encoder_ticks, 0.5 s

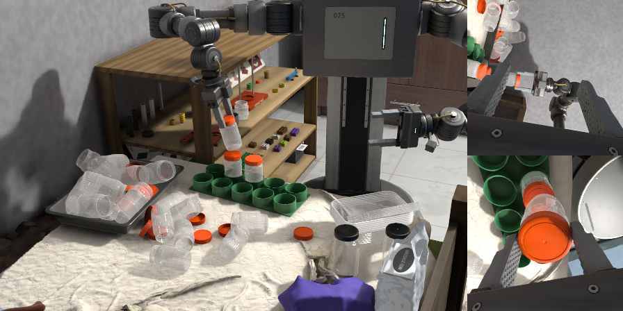R joints 97 78 -94 133 -82 13 68, 335 -398 225, -6 23 -97, -98 19 10, 55. L joints 65 49 -104 119 18 9 154, 468 54 269, 26 -97 0, 7 2 100, 76. Torso joints 502. Base. Camera 1983 2 923, -88 -20 -44, -20 98 -5
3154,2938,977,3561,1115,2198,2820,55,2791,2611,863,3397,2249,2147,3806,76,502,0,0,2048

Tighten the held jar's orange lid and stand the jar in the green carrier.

3543,2952,547,3636,1097,2097,2840,45,2792,2615,871,3403,2242,2145,3906,76,497,0,0,2048
